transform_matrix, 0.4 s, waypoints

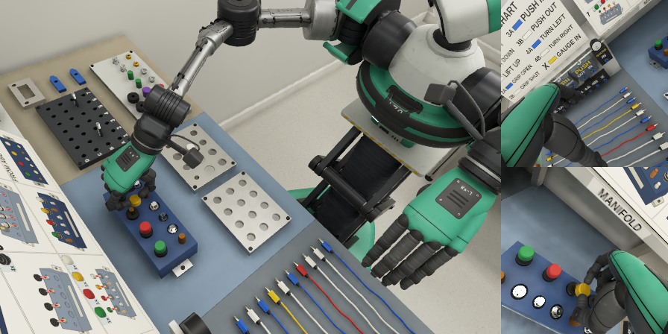R 691 -208 96, -1 0 -100, 100 1 -1, 8, tips 18 30 107, 18 62 108, 6 45 63, -10 42 56, -22 42 51. L 475 182 296, 0 0 -100, -100 0 0, 96, tips 15 12 123, 21 -106 124, 4 -106 125, -13 -107 122, -28 -104 102. Base. Camera 814 157 727, -47 -37 -80, -74 66 13
right matrix: -0.006 1.000 -0.015 0.691 1.000 0.006 -0.003 -0.208 -0.003 -0.015 -1.000 0.096; gripper: 0.008; thumb: 0.018 0.030 0.107; index: 0.018 0.062 0.108; middle: 0.006 0.045 0.063; ring: -0.010 0.042 0.056; little: -0.022 0.042 0.051
left matrix: 0.002 -1.000 -0.001 0.475 -1.000 -0.002 0.002 0.182 -0.002 0.001 -1.000 0.296; gripper: 0.096; thumb: 0.015 0.012 0.123; index: 0.021 -0.106 0.124; middle: 0.004 -0.106 0.125; ring: -0.013 -0.107 0.122; little: -0.028 -0.104 0.102
base: 0.000 0.000 0.000

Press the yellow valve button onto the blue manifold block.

right matrix: -0.004 1.000 -0.002 0.703 1.000 0.004 -0.006 -0.209 -0.006 -0.002 -1.000 0.085; gripper: 0.000; thumb: 0.018 0.035 0.104; index: 0.019 0.056 0.105; middle: 0.006 0.044 0.063; ring: -0.011 0.042 0.056
left matrix: 0.001 -1.000 -0.001 0.475 -1.000 -0.001 0.001 0.181 -0.001 0.001 -1.000 0.296
